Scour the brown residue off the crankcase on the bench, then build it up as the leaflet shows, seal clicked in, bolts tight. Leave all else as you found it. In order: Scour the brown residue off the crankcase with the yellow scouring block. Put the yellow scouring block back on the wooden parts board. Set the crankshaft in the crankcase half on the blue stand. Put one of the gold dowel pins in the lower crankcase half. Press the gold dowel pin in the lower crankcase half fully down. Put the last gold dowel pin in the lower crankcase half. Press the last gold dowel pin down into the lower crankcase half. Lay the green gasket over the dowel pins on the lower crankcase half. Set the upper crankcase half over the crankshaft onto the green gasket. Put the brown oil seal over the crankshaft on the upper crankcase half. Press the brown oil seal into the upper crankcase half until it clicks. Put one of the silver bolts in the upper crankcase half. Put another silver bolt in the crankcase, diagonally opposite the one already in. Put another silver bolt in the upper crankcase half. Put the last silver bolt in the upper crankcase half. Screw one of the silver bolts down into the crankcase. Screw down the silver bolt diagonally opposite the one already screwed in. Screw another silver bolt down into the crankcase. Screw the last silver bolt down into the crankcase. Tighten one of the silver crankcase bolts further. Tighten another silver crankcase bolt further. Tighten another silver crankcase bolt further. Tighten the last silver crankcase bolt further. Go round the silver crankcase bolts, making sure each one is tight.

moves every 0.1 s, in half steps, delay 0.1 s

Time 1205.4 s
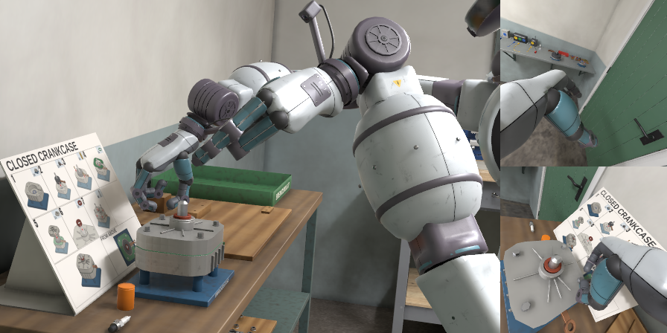C510 R458594654500600500412500453010t524537633i526579635m509554593e556531752 L490537503422561513514496599068t521502653i521382655m509446593e584596475

R516442496500486500500
R514470497500472500500
R511490499499462498500
R511494499499460498500
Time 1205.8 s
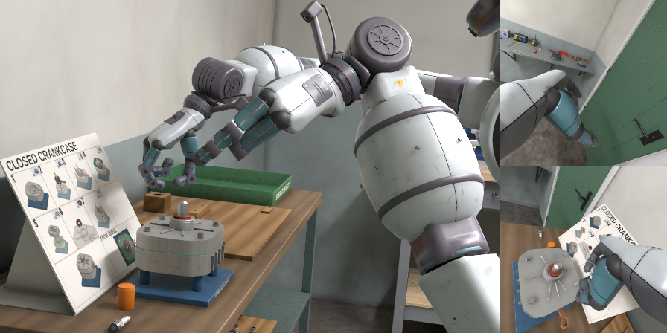C510 R461584653499600500419500442010t524537633i526579635m509554593e558526754 L490537503422561513514496599068t521502653i521382655m509446593e584596474

R514496497500460500500
R518496495500460500500e501514502
R520498496499460498500
R519498494499462498500
